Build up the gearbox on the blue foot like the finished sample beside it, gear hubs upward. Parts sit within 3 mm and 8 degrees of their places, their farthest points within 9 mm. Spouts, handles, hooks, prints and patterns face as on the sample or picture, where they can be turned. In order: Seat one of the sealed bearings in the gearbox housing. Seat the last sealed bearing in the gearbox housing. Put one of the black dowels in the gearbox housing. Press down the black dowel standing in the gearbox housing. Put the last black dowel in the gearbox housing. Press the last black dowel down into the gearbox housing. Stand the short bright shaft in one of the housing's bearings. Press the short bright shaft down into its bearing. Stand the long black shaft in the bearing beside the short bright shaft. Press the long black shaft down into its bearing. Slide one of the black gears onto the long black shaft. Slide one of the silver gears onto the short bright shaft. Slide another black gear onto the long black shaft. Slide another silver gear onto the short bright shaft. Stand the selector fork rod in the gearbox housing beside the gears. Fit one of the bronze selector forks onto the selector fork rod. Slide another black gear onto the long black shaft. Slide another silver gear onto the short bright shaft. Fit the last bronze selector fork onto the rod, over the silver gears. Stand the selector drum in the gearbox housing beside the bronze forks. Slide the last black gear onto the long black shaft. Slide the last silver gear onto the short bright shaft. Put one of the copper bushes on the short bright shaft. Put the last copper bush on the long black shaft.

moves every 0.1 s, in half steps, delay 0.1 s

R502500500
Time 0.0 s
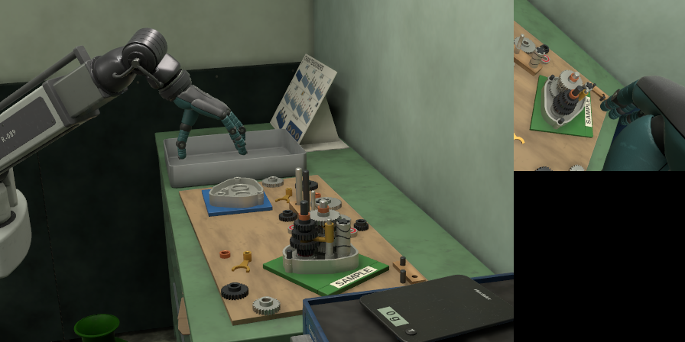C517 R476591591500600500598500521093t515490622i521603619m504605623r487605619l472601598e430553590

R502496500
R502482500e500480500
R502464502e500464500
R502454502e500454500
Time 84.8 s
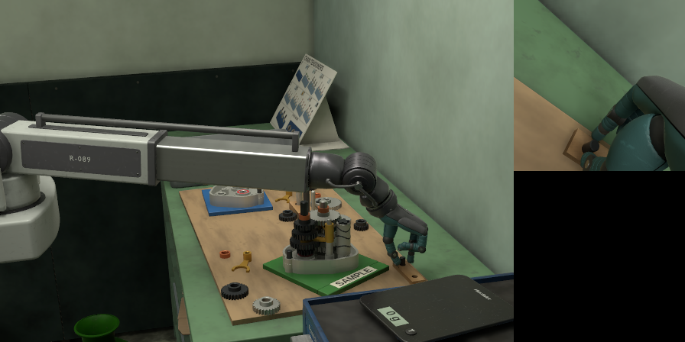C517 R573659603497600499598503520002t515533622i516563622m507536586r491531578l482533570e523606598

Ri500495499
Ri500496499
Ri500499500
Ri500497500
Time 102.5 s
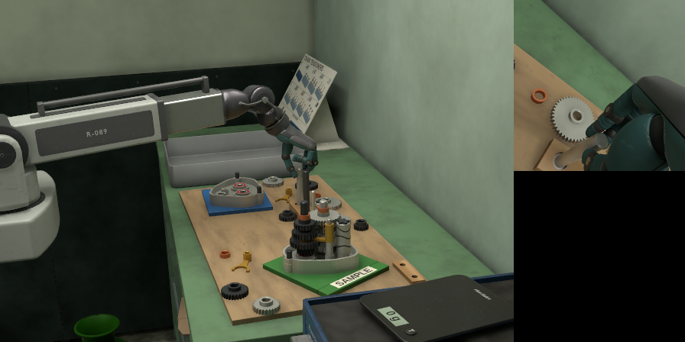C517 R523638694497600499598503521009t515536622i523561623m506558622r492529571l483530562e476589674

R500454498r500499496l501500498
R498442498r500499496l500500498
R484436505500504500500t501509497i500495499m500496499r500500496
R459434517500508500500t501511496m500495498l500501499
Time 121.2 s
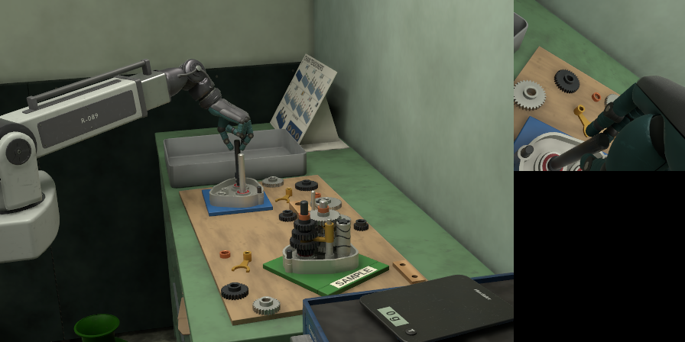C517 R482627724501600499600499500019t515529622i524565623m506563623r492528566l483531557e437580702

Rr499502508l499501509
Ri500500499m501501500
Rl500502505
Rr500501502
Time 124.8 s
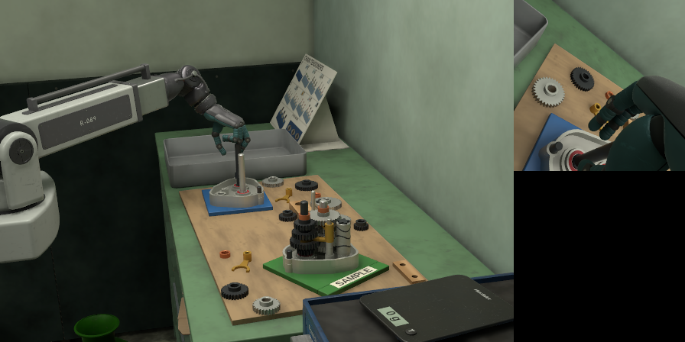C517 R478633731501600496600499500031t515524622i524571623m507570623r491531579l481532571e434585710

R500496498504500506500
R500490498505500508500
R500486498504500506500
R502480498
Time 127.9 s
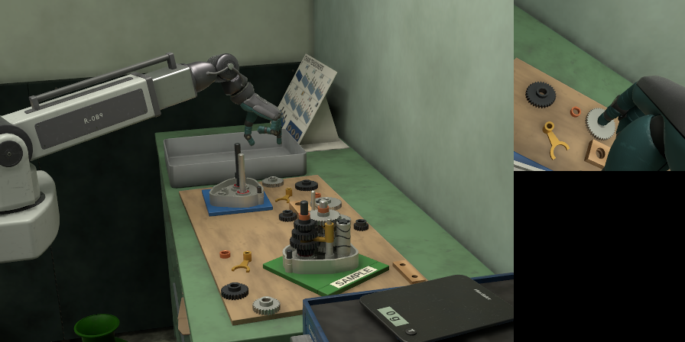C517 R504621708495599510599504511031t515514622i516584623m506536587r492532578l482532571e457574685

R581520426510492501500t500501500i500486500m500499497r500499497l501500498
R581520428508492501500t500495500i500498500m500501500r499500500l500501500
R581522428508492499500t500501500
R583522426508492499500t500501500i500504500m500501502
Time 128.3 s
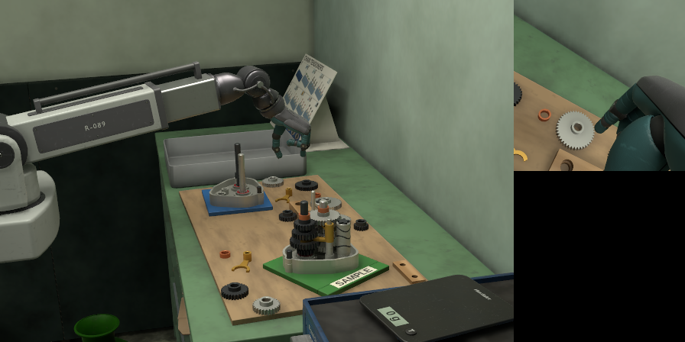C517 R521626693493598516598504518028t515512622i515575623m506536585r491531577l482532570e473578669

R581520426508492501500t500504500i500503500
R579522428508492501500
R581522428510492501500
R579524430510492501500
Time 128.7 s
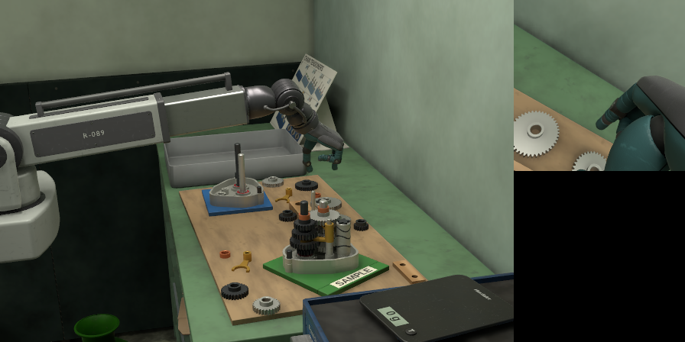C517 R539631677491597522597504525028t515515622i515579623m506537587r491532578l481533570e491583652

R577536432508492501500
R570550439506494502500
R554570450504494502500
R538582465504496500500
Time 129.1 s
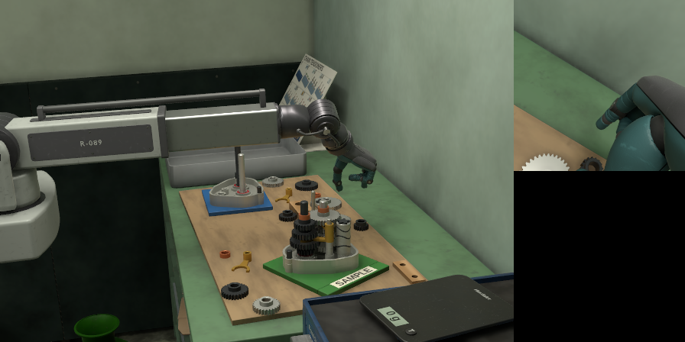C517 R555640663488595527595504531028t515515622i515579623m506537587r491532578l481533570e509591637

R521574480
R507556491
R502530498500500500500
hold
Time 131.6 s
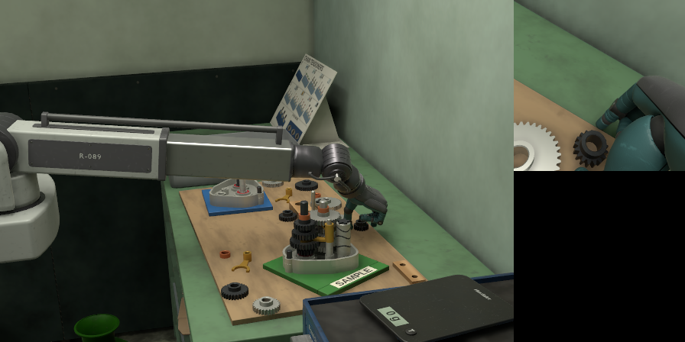C517 R558661660487595528595504532026t516516622i516578623m506537587r491532578l481533570e516611631

R502506502t499510500i500493500
Ri500492499
Rt499512499i500496500
Rt499514499
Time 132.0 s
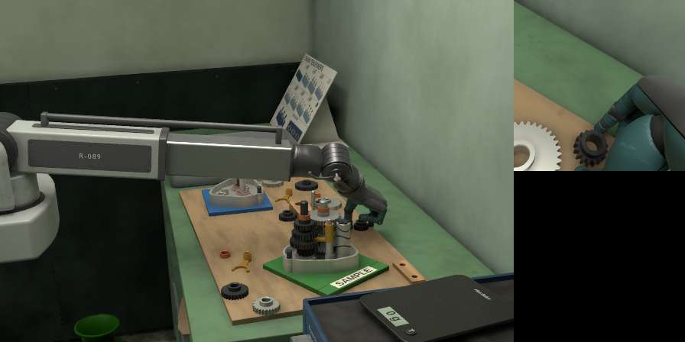C517 R558661660487595528595504532022t516517623i515572623m506537587r491532578l481533570e516611631

Rt499515499
Rt499516499
Rt499509497i500494499m500500499r500499499l501500500
Rt500516495i501486498m500498496r501499496l501499498
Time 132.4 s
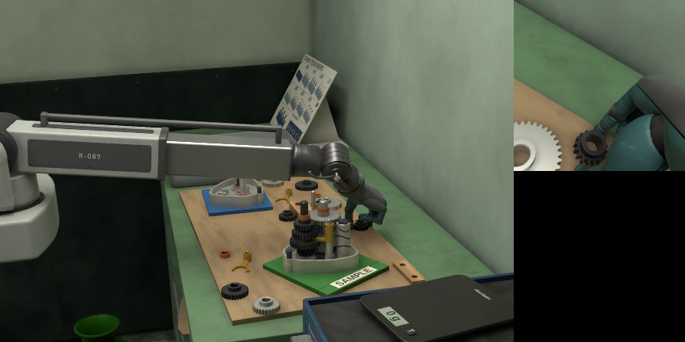C517 R558661660486595528595504532018t516520624i515569623m506537587r491532578l481533570e516611631

Rt501524491i503479495l502499496
Rt501524492i503482495m500498496r500499496
Rt501526492i503483495m501498496r500499496l502500496
Rt501525493m501498496r500499496l502500496
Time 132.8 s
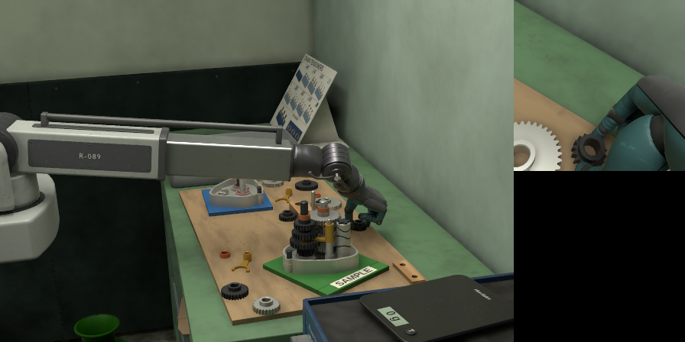C517 R558661660486595528595504532012t516521622i516562622m506535583r492531575l482532567e516611632

Rm501499496r500499496
Rm500499496r500499496l501499496
Ri502482495m500499496r500499496l500499496
Rm500499496r500499496
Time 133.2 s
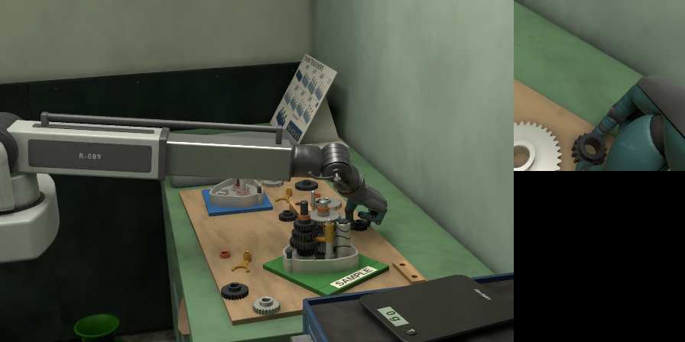C517 R558661660487595528595504532010t516523622i516563622m507533578r492530571l484531562e516611632

R502502502m500499496r500499496l500500497
R500484502t502523493m500499496r500499496
R496462504500504500500
R483446513500512500500t502516496i502487497m500500497r500500497l501500499
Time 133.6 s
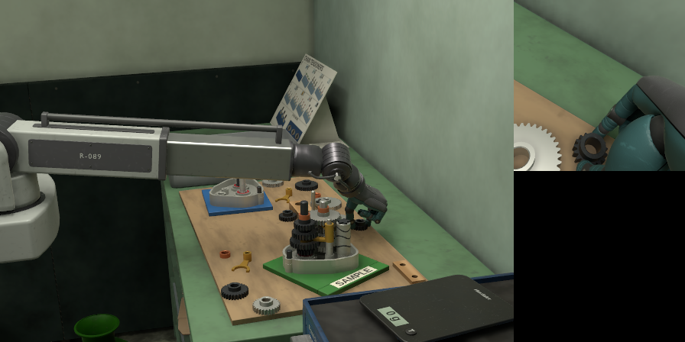C517 R558660660487595528595504532009t515523622i516563622m507532574r492528567l483531558e515610632

R466446523500520498500t501511498i501493499r500500497
R452454532500526498500t501513497i501490498m500501498
R443464540500532500500t502516496i502488497r500501498
R439470545500534500500t502518495i502486497
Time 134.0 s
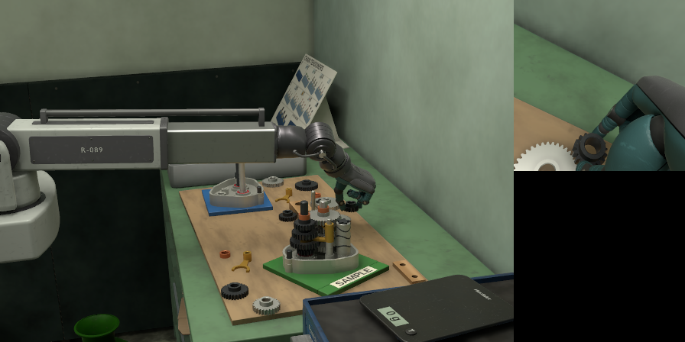C517 R552649665492595530598503519010t516523623i516563622m507532571r492528565l484531557e505601638

R437470545500534500500t502520494i502484496
R435470545500536502500t502521494i503481495r499500498
R437470545500536502500t502522493i503480494
R439470545500536500500
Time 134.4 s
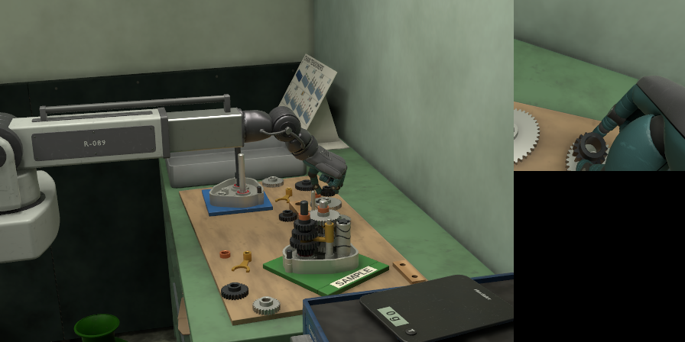C517 R538643675499595531600503492009t516524622i515564622m507533570r492529565l484531556e486595652

R439470545500536500500l500500501
R437470545500536500500
R437470545500534500500
R437470547500534502500
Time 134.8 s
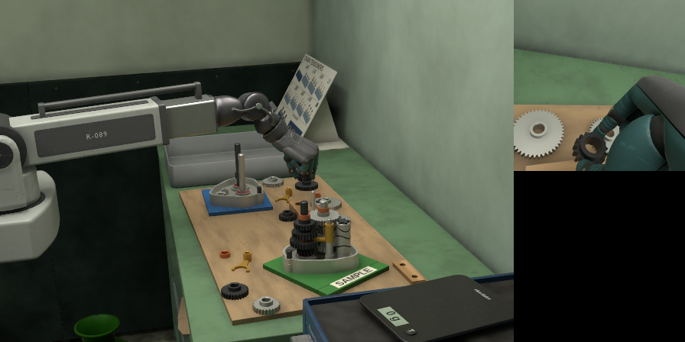C517 R524636685509595530594502465009t516524622i515564622m507533570r492528564l483531556e470590666

R439470547502536502500
R439470547502536502500
R439470547500536502500
R439470547500536502500
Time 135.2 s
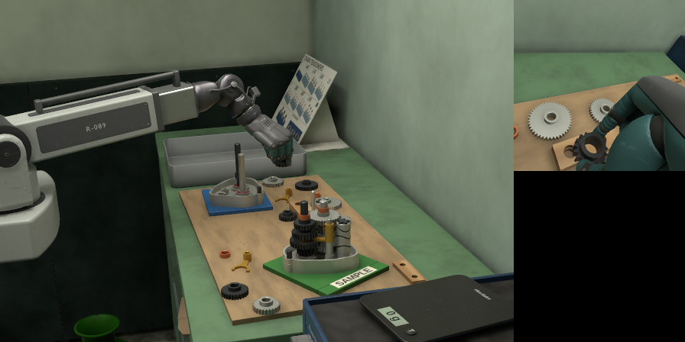C517 R510629695516595527581503442009t516524622i515564622m507533570r492528564l483531556e457584681

R437472547500536502500
R439472547500534502500
R441470544500534502500
R443472542500534504500
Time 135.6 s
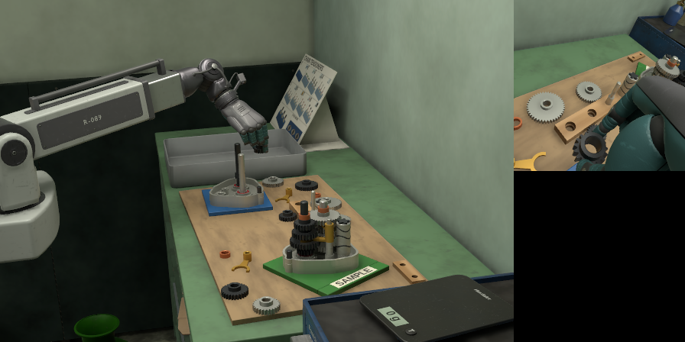C517 R497622705523595522563502422009t516524622i515564622m507533570r492528564l483531556e447579697

R449478540500530504500
R464496529500522502500
R479512518500514502500
R493512509
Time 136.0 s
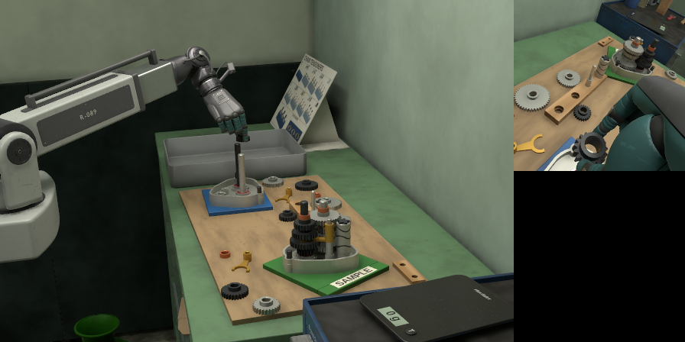C517 R486618713528595516544503410009t516524622i515564622m507533570r492528564l483531556e440575710

hold
hold
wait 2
R502500498
R504500496
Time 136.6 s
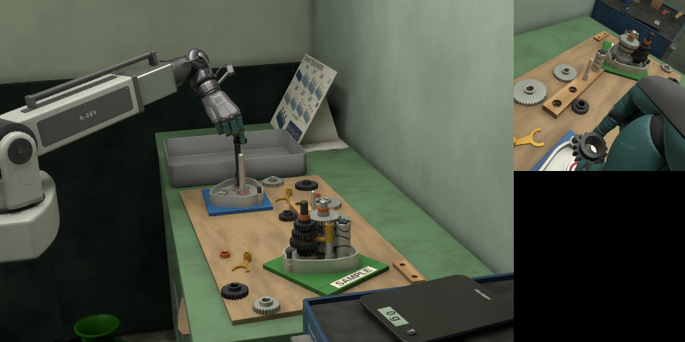C517 R484620714527595516542503409009t516524622i515564622m507533570r492528564l483531556e440576711

hold
hold
hold
R496502520
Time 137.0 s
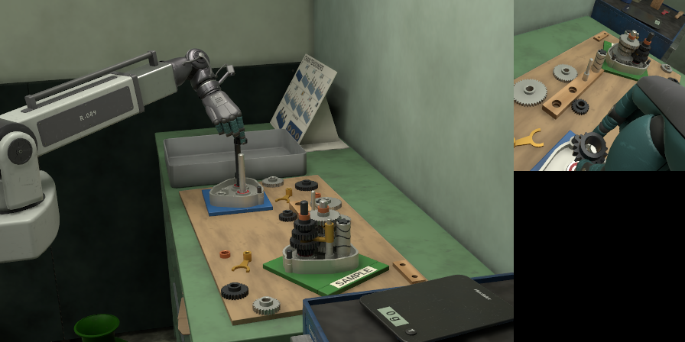C517 R485620714527595516542503409009t516524622i515564622m507533570r492528564l483531556e440576711

R489506539
R489512539
R492516527500500500500
R497518512
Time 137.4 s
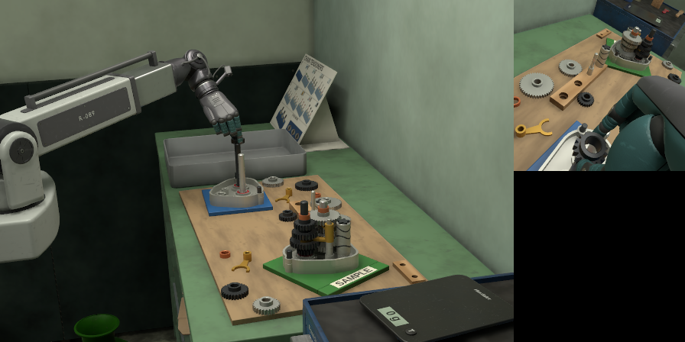C517 R482622721527595515542503409009t516524622i515564622m507533570r492528564l483531556e439577717

R500522502
R502528500
R504534500
R504542500
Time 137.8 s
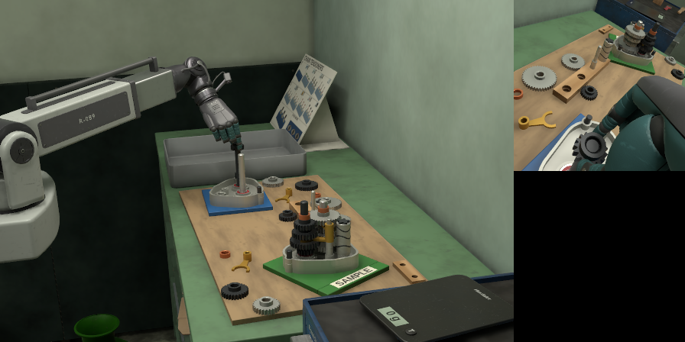C517 R482627722527595515542503409009t516524622i515564622m507533570r492528564l483531556e438582719

R504548498t502521494
R502554498t503519495i503482496m500500499
R502558498t502517496i502484496
R502560498t502518495i503481495
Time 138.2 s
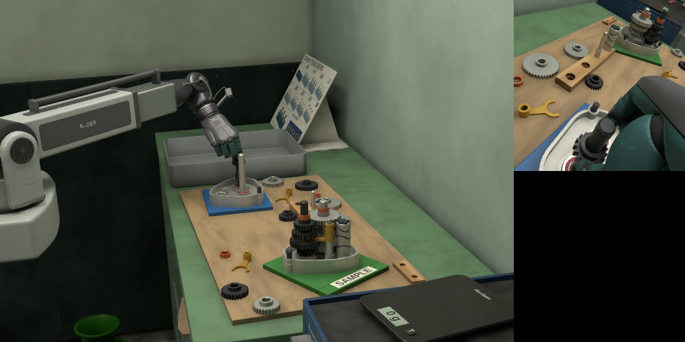C517 R482639722527595515542503409009t516524622i515564623m507533570r492528564l483531556e439590719

R502558498t501521493i503480494
R502548500t502522493
R502536500
R502518498
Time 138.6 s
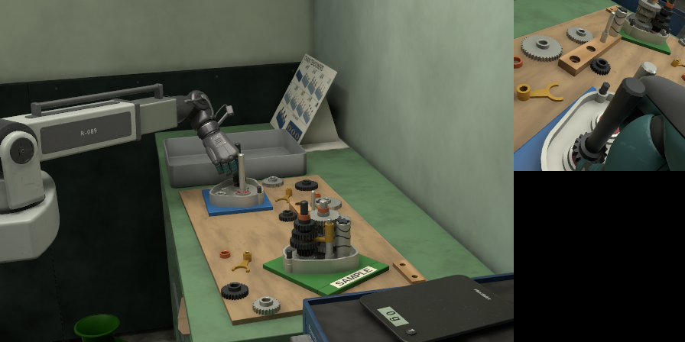C517 R482650722527595515542503409009t516524623i515564622m507533570r492528564l483531556e439601719

Rt501515496i502486497l501500500
R502502498t501513497i502488498
Rt500515496i502485496
Rt500512497i501488497l500500501
Rt500504499i500496499r500500499
Rt499500500i500501500r500500501l500500501
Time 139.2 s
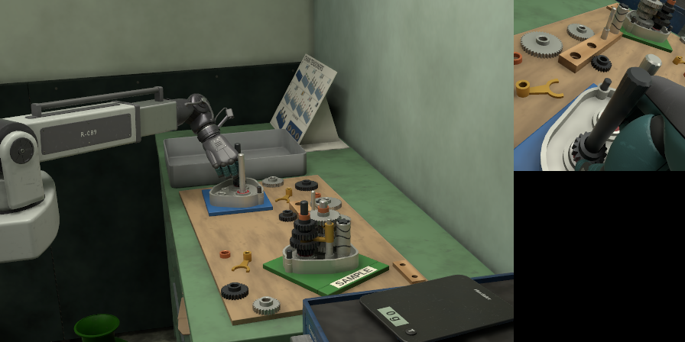C517 R482652722527595516542503409010t517523623i515564622m507533570r492528564l483531556e439603719

Rt500499500r500500501l501500500
R502498500i500501500r499500500
R502482500t500499500i500501500r500500499
R502462498t500498500i499502501
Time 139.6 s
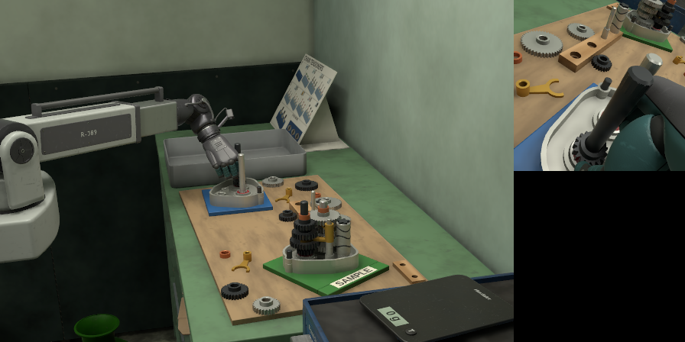C517 R482652722527595516542503409012t517522623i515566623m507533570r492528565l483531556e439603719

R502440498
R502422498t500501499i500504500m500500503r500501505l500501504
R502410498t499503499m499502511l500500505
R504408498t499504499m500501508r500501505l499501510
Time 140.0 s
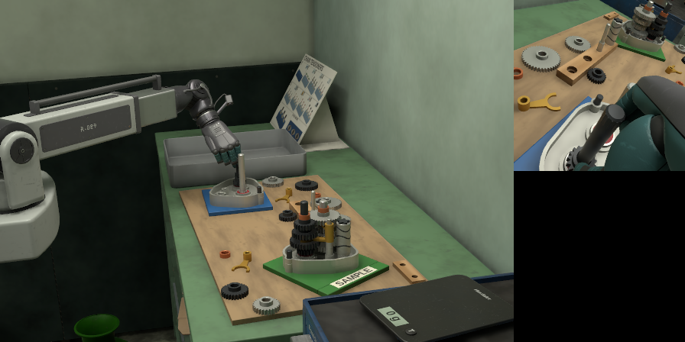C517 R482639722527595516542503409015t517520623i515568623m507532570r492528565l483531557e439592719

R504426498m499503511r499502508l500500505
R502446500t499502500m500502507l500501508
R502472500m500502507r499502506l500501506
R502490498m500501504r500501503l500501502
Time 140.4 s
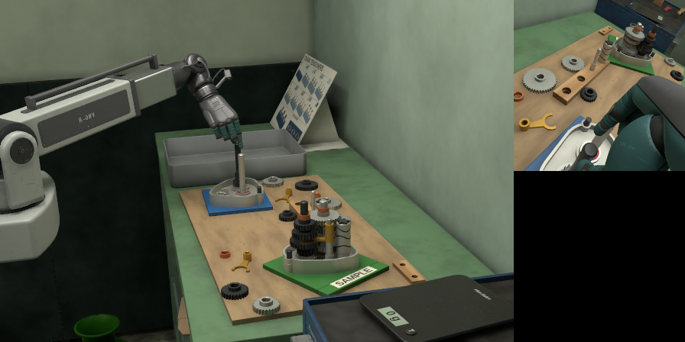C517 R482623722527595516542503409013t516524622i515570623m506535582r491530575l482531565e439579719

Rm500501503l500501502
Rl500501502
R504498498
R512482495500498500500t500496500i500504500
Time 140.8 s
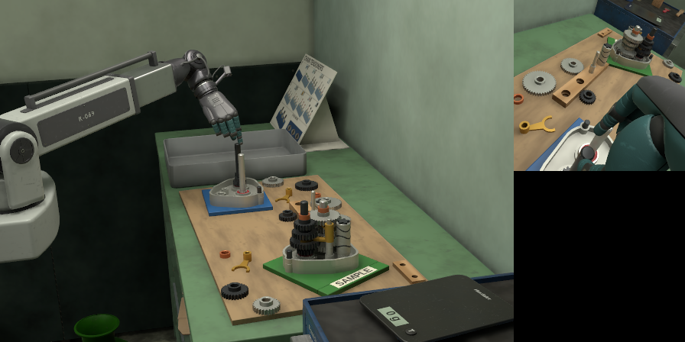C517 R482622722527595516542503409013t515525622i515570623m507536587r491531578l482532569e439578719

R523470490500494500500t500493500i500508500
R545492481502486498500t500490500i500510500l500500501
R564524473502480498500t500489500i500511499
R578546468502478498500t500488500i500511499
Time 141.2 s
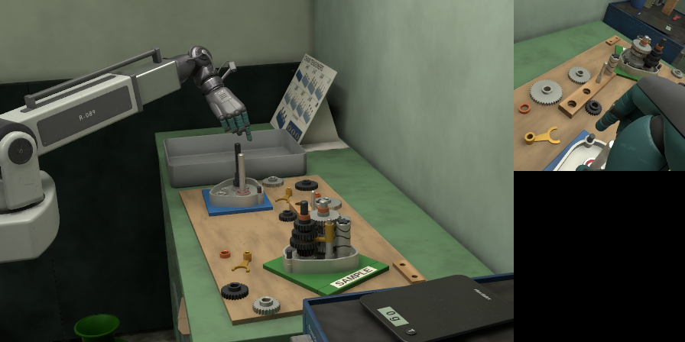C517 R489619720527595518549503413025t515517622i515579623m507536587r491531578l482532570e442575716

R584554466502476498500t500488500i500512499
R584556464502474498500t500488500i500511498
R583556462502474496500t500488500i500511498
R585556462502476496500t500488500i500510497
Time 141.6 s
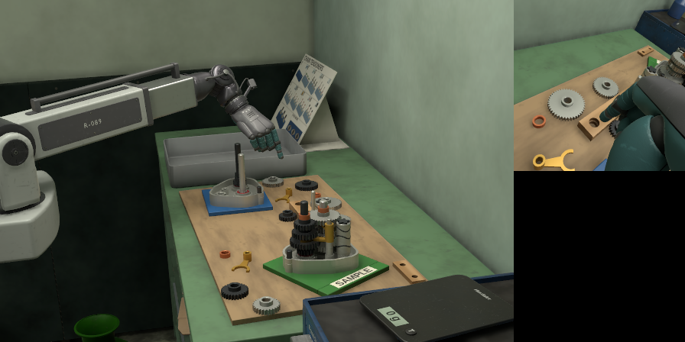C517 R506631713524594524564503423046t515503622i515592622m507536587r491531578l482532570e454584705

R586558464504476498500t500489500i500510497
R584558464504474498500
R584558464502474498500
R582554466502476498500
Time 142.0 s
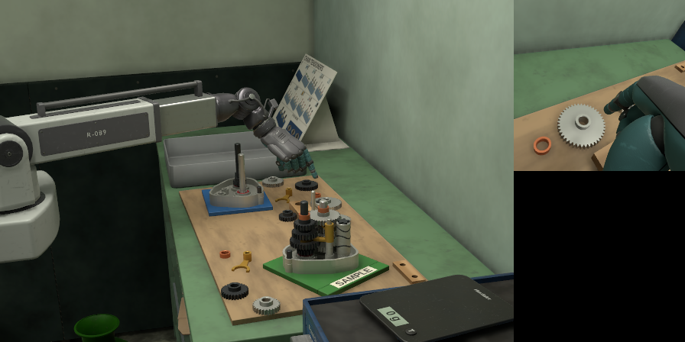C517 R524643706520594529577504437064t515491622i515603619m507536587r491531578l482532570e469595693

R580552466504476498500
R564544471504480498500
R545532479502488498500
R523516488500494498500
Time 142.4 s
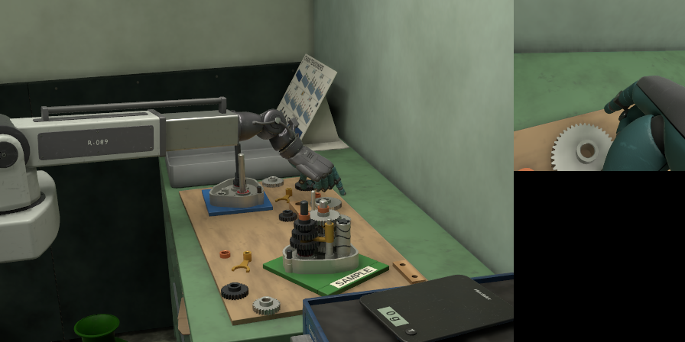C517 R539653700516593534586504450065t515490622i515604618m507536587r491531578l482532570e483604683

hold
R502500498
hold
R502504498
R502516500
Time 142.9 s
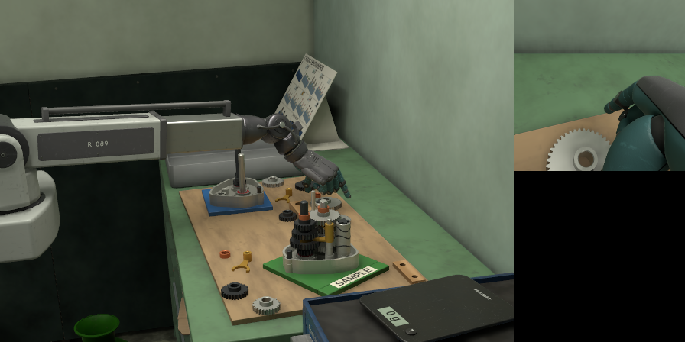C517 R541654699516593534587503451065t515490622i515604618m507536587r491531578l482532570e485606682

R504530500
R504534500
R502530498
R500520498
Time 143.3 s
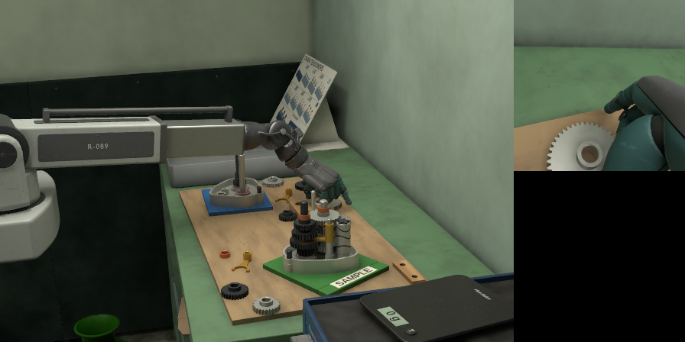C517 R542660699516593534587503451065t515490622i515604618m507536587r491531578l482532570e486611682

hold
hold
Rt499502500i500498501
Rt499505500i500495502
Rt499509500i500492502
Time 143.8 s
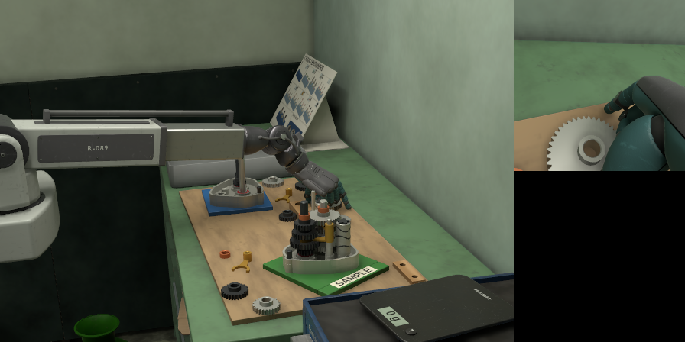C517 R541662699515593534587503451064t515490622i515603619m507536587r491531578l482532570e486613682

Rt500512500i500491502
Rt500513500i500490502
Ri500495501
Rt499498500i500496501
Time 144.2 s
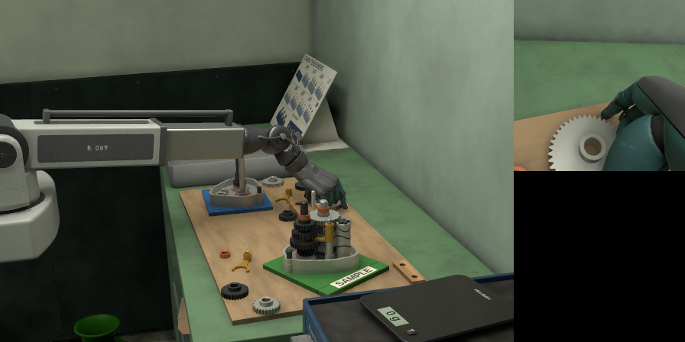C517 R541662699515593534587504451052t516498622i515594621m507536587r491531578l482532570e486613682

Ri500496501
Ri500495501
Ri500494501
Ri500493501
hold
Ri499492501
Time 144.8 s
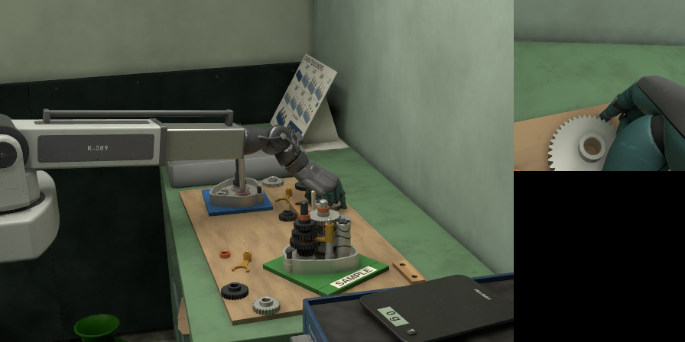C517 R542662699516593534587503451052t517495622i515590622m507536587r491531578l482532570e486613682

Rt499508501i500496501m500500499r500500499l501500500
Rt499517501i500489501m500498496r500499496l501499497
Rt499525500i501481501l502499496
Ri501481501m500498496r500499496
Rt499523499i501480500m500498496r500499496l502500496
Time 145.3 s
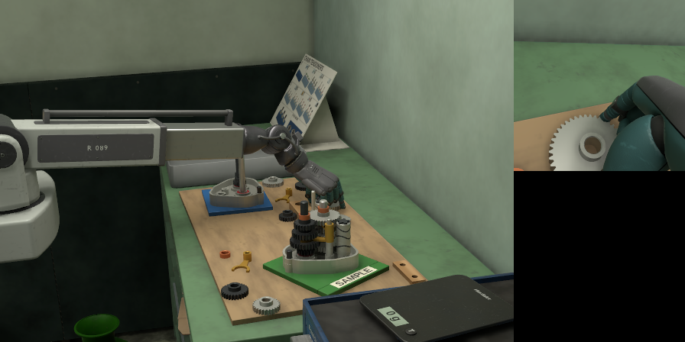C517 R541662699516593534587503451046t517499623i515587622m507535583r492531575l483531567e486613682

Rt500523499i501480500m500498496r500499496l501499496
Rt500524498i501480500m500499496r500499496
Rm500499496r500499496l501499496
R502502500m500499496r500499496
R502486500500498500500t500523499m500499496r500499496l501500497
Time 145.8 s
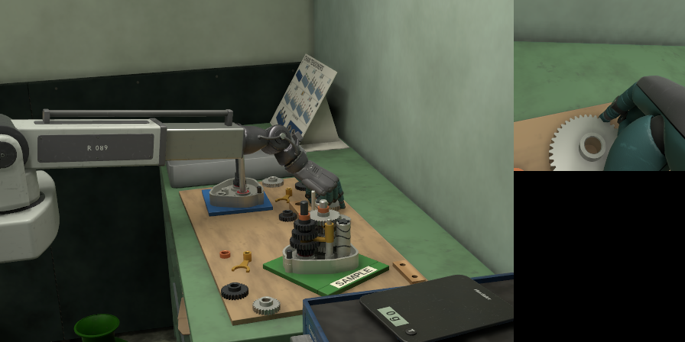C517 R541662699516593534587503451045t517500622i516587623m507533578r492529571l483530562e486613682

R498468500502496500500m500499496r500499496
R490462499502488500500
R478464500500480500500m500500497r500500496l500501499
R470464502500472500500
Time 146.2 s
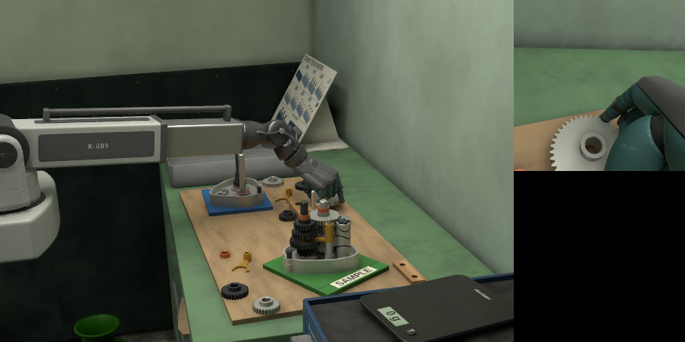C517 R540657699514593535589503455044t515501622i515587622m507532574r492528568l484530558e484609680

R464464505500466500500
R462464505500464500500t502523499m500501498r500500497l500500499
R462462505502464502500
R462462505502464502500
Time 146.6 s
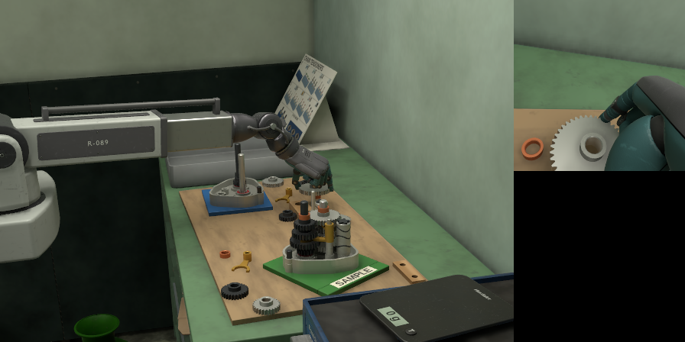C517 R532650701506593536597502477044t515501622i515587622m507532572r492528565l483531557e479602675

R462464505502464500500
R462464505500464500500
R462464505500464502500
R462464505502464502500
